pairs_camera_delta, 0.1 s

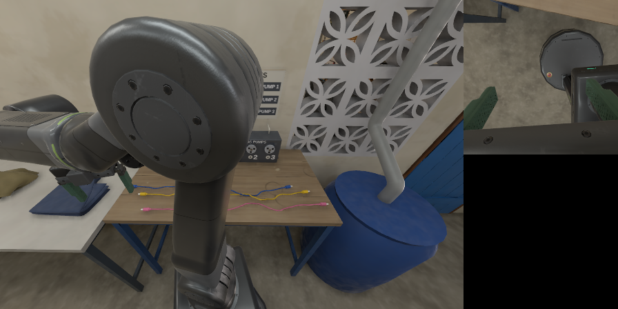R -353 106 437, 0 79 61, 97 -16 20, 110. Base. Camera 708, 0 -79 -61

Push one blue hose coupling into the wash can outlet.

position x=-1 y=+16 z=+12 rotation rx=+0.0 ry=-0.1 rz=+0.1 | base forward=+0 left=+0 turn_left=+0.0
